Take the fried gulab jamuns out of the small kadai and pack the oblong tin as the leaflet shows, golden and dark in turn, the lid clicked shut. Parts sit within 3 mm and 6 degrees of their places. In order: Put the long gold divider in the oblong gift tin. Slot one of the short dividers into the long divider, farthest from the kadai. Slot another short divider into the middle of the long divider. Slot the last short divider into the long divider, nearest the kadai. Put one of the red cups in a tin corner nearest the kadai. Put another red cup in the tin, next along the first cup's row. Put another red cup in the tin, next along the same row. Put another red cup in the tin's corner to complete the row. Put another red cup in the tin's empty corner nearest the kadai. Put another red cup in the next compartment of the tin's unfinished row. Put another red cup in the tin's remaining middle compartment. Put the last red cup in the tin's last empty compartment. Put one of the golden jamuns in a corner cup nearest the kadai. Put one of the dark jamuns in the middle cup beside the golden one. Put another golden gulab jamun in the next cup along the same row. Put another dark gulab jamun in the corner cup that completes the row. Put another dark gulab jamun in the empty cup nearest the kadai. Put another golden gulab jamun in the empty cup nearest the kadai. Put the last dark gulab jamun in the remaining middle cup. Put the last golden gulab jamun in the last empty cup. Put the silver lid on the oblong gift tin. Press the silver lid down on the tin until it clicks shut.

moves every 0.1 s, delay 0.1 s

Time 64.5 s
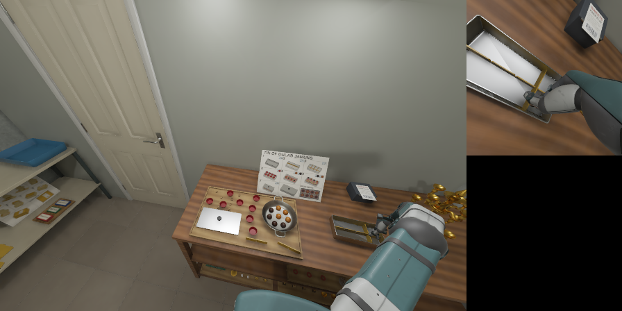C539 R688703338486587453541548577000t551548617i521547621m506540564e622605294

R437483497499481498500
R430494497499479498500
R428500497499478498500
R427501496499477497500
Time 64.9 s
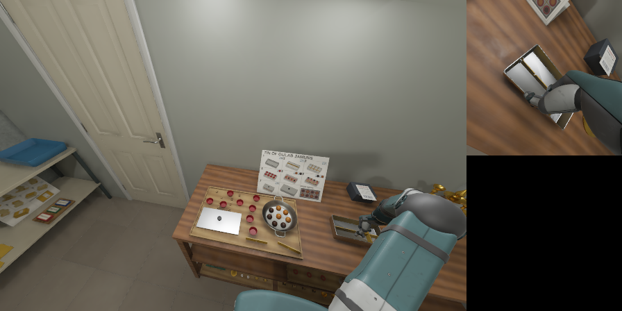C539 R662697336503587451521547586000t551548617i521547621m506540564e611579294

R427500496499476497500
R427500496499475497500
R427501497499474497500
R427501497499473497500
